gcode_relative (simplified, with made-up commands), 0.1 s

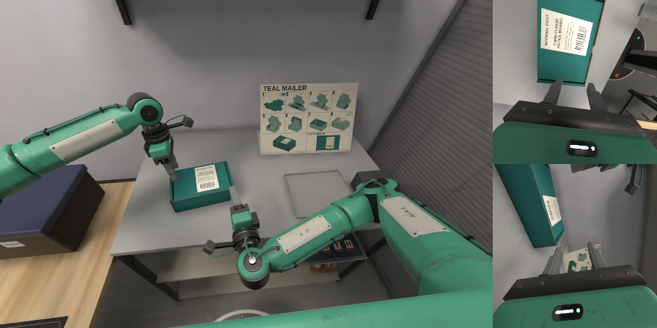R 475 -4 135, 98 16 -6, 6 1 100, 50. L 574 179 160, -12 -11 -99, -98 -16 14, 50. Base. Head -6 46. Camera 136 -7 624, 69 -7 -72, -10 -100 0

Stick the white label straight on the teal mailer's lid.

M2
